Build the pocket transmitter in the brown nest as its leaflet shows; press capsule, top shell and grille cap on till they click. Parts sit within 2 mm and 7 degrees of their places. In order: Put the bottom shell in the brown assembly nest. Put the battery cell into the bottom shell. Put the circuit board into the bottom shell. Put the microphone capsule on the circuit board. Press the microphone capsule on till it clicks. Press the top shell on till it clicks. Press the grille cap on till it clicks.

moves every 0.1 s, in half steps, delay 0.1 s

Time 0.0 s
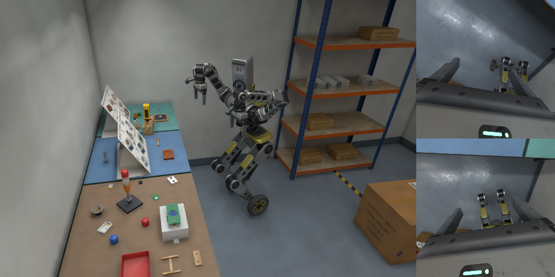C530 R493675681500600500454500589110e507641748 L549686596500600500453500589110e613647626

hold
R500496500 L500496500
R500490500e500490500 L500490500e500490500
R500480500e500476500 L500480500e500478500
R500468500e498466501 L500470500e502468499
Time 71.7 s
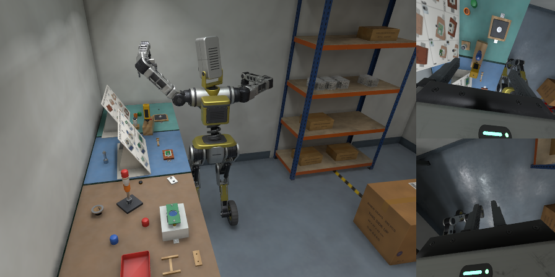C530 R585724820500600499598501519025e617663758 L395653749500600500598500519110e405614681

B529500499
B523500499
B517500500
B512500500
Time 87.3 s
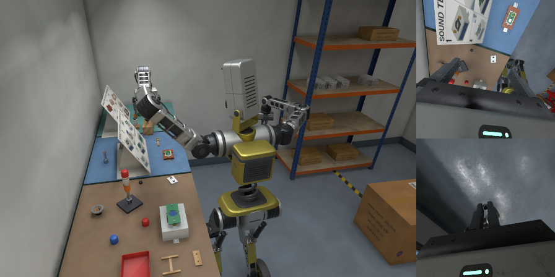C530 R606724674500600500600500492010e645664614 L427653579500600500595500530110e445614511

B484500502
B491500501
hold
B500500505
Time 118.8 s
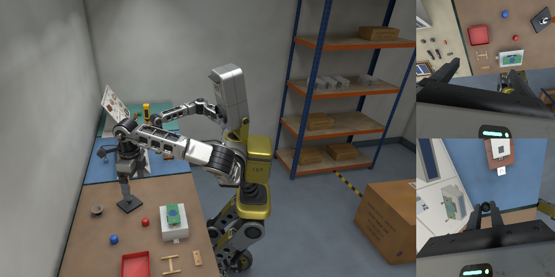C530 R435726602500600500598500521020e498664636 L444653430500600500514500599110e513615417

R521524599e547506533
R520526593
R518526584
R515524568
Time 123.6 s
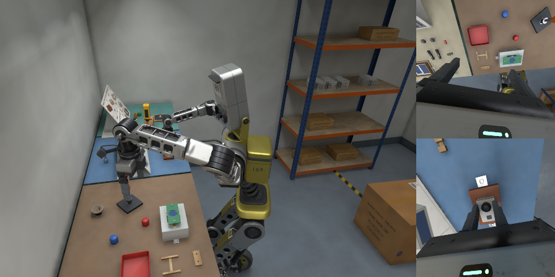C530 R441742632495600501598505522029e513671645 L444653430500600500514500599110e513614417

R500498500e503494501
R500486500e501486502
R503472501500500500531
R509450496
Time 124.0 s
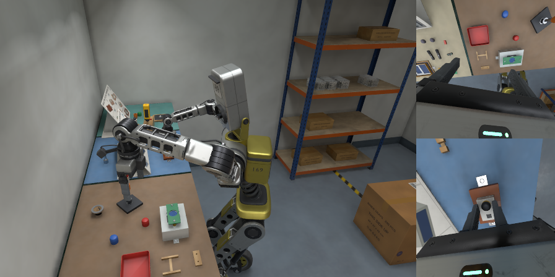C530 R441739632495600500597505522033e514669645 L444653430500600500514500599110e513615417

R514430493
R522420490
R526416485
R526420485
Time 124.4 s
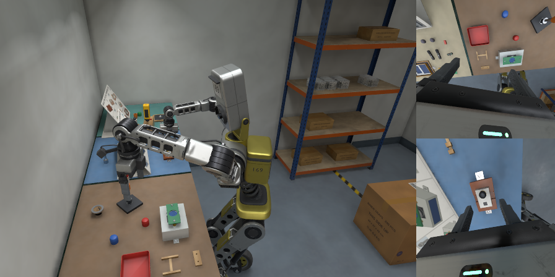C530 R446722629494600500597506522060e519664647 L444653430500600500514500599110e513615417

R525430488
R518448491
R511468495
R505486496
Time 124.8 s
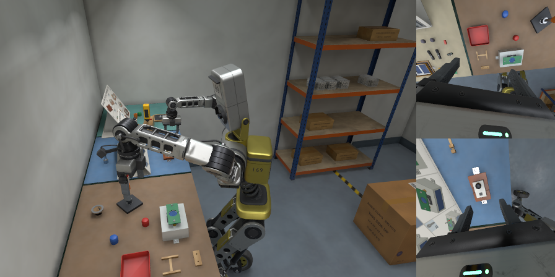C530 R450710627494600500598505521060e522662648 L444653430500600500514500599110e513615417

R501496497
hold
hold
hold
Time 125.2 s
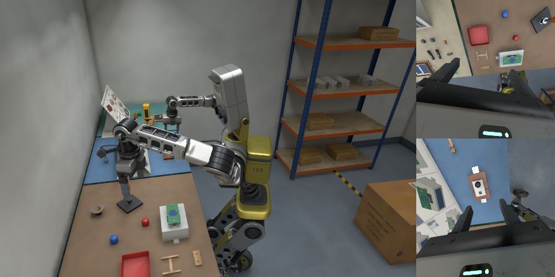C530 R450709627495600500598505521060e522662648 L444653430500600500514500599110e513615417

hold
hold
hold
hold
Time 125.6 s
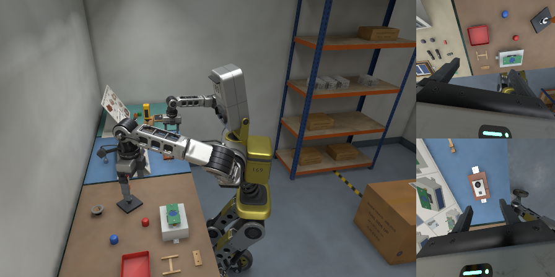C530 R450709627495600500598505521060e522662648 L444653430500600500514500599110e513615417

done
